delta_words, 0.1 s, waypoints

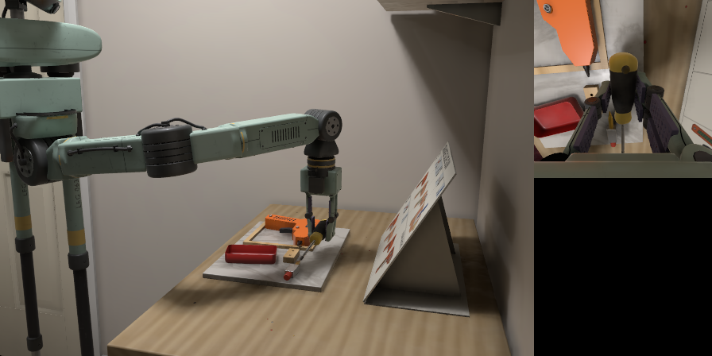R 125 374 1189, 2 100 3, 93 -1 -37, 32. Camera 449, 0 21 98, 100 0 0

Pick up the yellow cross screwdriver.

R left 7 up 31 away 29 tipaway 9 cw 22 tipright 6 close 31
